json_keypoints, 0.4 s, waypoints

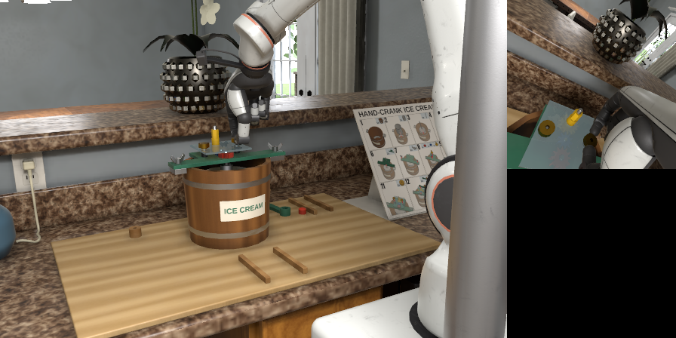R 692 55 215, 5 1 -100, 96 -27 4, 9, tips 24 44 154, 25 85 156, 9 63 92, -15 60 82, -31 59 74. Base. Camera -346 516 430, 88 -42 -24, -44 -90 -3
{"arm": {"points": [686.4, 53.6, 334.8, 678.5, 58.7, 214.3, 706.1, 51.0, 215.5], "thumb": [24.4, 44.2, 154.1], "index": [25.4, 85.4, 156.0], "middle": [9.1, 63.0, 91.8], "ring": [-14.5, 59.7, 81.9], "little": [-30.9, 58.6, 74.1]}, "base": [0.0, 0.0, 0.000]}

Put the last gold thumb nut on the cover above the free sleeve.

{"arm": {"points": [686.6, 53.6, 334.9, 677.8, 58.9, 214.4, 707.1, 50.7, 215.7], "thumb": [24.4, 42.5, 154.2], "index": [25.2, 87.1, 156.3], "middle": [9.1, 63.0, 90.6], "ring": [-14.5, 60.7, 80.9], "little": [-30.3, 58.6, 73.7]}, "base": [-0.1, 0.0, 0.000]}
